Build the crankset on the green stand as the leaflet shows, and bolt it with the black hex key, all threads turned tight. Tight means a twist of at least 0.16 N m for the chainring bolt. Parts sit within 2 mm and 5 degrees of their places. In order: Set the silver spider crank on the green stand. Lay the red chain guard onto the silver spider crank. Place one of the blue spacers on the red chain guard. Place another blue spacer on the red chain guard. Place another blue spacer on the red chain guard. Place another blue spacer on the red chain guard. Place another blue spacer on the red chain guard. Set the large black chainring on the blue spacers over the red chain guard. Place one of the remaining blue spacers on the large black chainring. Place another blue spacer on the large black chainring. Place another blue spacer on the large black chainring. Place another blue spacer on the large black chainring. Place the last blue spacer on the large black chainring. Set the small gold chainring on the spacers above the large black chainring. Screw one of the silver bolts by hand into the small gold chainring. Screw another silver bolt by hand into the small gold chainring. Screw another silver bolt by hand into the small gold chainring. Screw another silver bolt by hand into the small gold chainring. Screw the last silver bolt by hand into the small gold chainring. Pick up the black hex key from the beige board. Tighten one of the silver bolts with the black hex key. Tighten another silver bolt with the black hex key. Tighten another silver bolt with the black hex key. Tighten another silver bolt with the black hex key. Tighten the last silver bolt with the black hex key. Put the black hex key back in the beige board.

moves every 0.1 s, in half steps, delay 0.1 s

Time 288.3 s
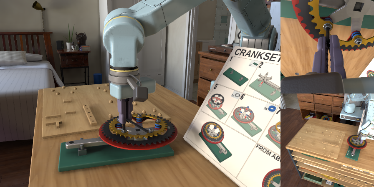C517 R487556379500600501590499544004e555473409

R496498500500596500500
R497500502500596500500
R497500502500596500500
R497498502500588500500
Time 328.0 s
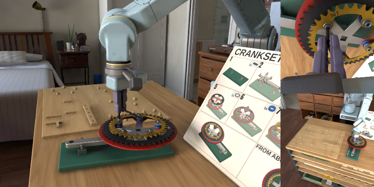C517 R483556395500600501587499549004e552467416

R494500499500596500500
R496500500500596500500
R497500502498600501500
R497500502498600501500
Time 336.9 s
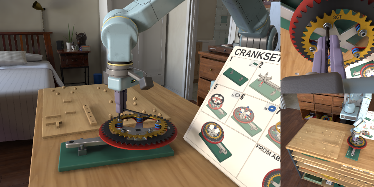C517 R483556395500600502568499573004e551465418

R496502498500598500500
R497502499500598500500
R496502500500594500500
R497502502500596500500
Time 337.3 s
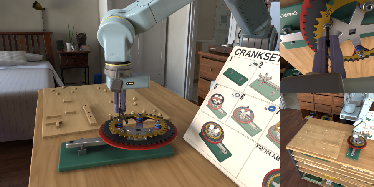C517 R482556395501600501600499510004e554469412

R497502502500598500500
R497502502500598500500e514530473
R498502504500592500500
R499502503498578501500
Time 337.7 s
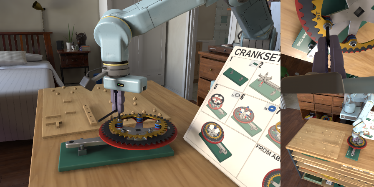C517 R481556395501600501577499436004e556475407

R499500503498560501500
R500494500
R502486499500496500500
R502482499500470500500
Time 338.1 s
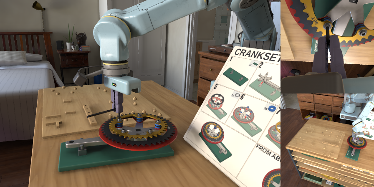C517 R481555395501600500565499424004e557476406

R502486499500450500500
R502496499502428499500
R503498498502410499500
R503500498499400498500
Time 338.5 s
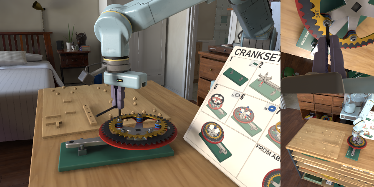C517 R482553395501600501594499466004e556471409

R503500498499400498500
R504500500500402500500
R506498499500400500500
R506498501500398500500
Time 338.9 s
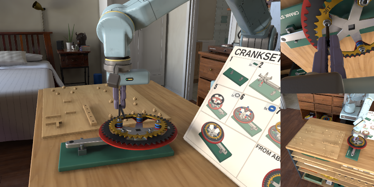C517 R483553395501600501588499548004e553466415

R504500502500402500500
R504500502500400500500
R505500504500400500500
R503500505500400500500
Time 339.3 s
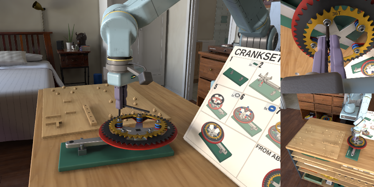C517 R484553395500600501540499592004e550461422

R502500503500400500500
R502500503500400500500
R501498506500402500500e486490527
R500498507500398500500
